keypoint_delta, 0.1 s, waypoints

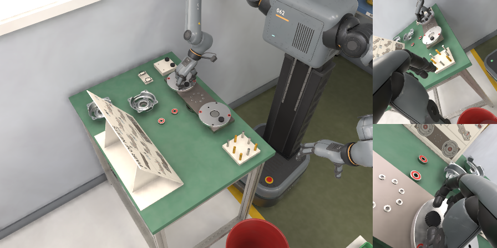R -29 1061 1086, -1 100 0, -82 -1 -57, 19, tips 17 21 108, 26 71 109, 6 44 74, -13 40 67. L 405 882 536, 0 100 0, 68 0 -73, 96, tips 17 13 122, 29 -106 123, 6 -107 125, -18 -107 121. Base. Camera 1124, -2 78 62, 100 3 0

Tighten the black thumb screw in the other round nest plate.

R498502501497501496505501501t500504500i499497501m500500499r500500500 L500500499500500501499500500 B499500500
